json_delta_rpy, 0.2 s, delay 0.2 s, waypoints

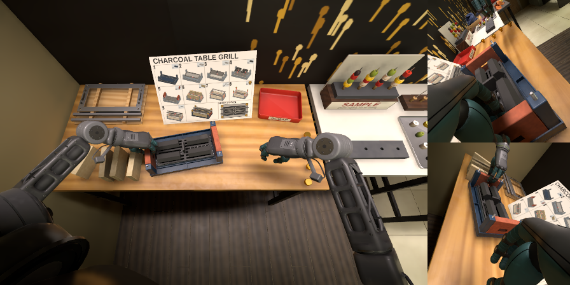R 515 3 163, 2 2 -100, -17 99 1, 20, tips 15 29 124, 24 65 125, 6 64 125, -10 40 66. L 289 415 90, 4 -1 -100, -73 68 -4, 18, tips 14 -30 125, 24 -63 126, 6 -63 126, -10 -43 56. Base. Head 35 66. Camera 208 34 825, 33 23 -91, 58 -81 0

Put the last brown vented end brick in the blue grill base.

{"right": {"position": {"x": 0.3, "y": 0.0, "z": 0.7}, "rotation": {"roll": -0.1, "pitch": 0.0, "yaw": -0.2}, "thumb": {"thumb_x": 0.2, "thumb_y": -1.2, "thumb_z": -0.5}, "index": {"index_x": -0.9, "index_y": -0.2, "index_z": -0.5}, "middle": {"middle_x": -0.7, "middle_y": 0.1, "middle_z": 0.0}, "ring": {"ring_x": 0.0, "ring_y": 0.1, "ring_z": -0.1}}, "left": {"position": {"x": -0.3, "y": 0.1, "z": 0.1}, "rotation": {"roll": 0.2, "pitch": -0.1, "yaw": 0.0}, "grip": 0.34, "thumb": {"thumb_x": 0.4, "thumb_y": 6.9, "thumb_z": 0.0}, "index": {"index_x": -0.1, "index_y": -7.5, "index_z": 0.1}, "middle": {"middle_x": -0.2, "middle_y": -6.9, "middle_z": 0.1}, "ring": {"ring_x": 0.0, "ring_y": 1.5, "ring_z": 4.5}}, "base": {"forward": 0.0, "left": -0.1, "turn_left": 0.0}, "head": {"pan": -0.4, "tilt": 0.0}}
